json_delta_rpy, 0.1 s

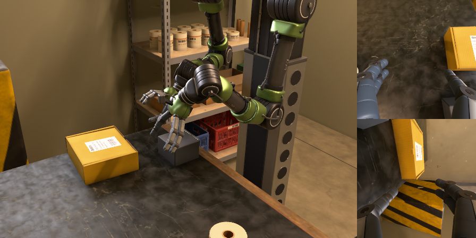R 411 -161 973, 95 -7 -30, 30 -2 95, 77, tips 0 -48 146, 12 46 147, -12 46 147. L 562 182 1042, 57 -1 -82, -16 -98 -10, 116, tips 0 67 146, 12 -66 147, -12 -66 147. Base. Camera 1096 1053 1612, -51 -74 -44, -82 57 0

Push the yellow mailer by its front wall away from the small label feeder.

{"right": {"position": {"x": -8.2, "y": -3.2, "z": 1.7}, "rotation": {"roll": -0.1, "pitch": -1.3, "yaw": 0.0}, "grip": 0.68, "thumb": {"thumb_x": 0.0, "thumb_y": -1.0, "thumb_z": 0.0}, "index": {"index_x": 0.0, "index_y": 1.5, "index_z": 0.0}, "middle": {"middle_x": 0.0, "middle_y": 1.1, "middle_z": 0.0}}}
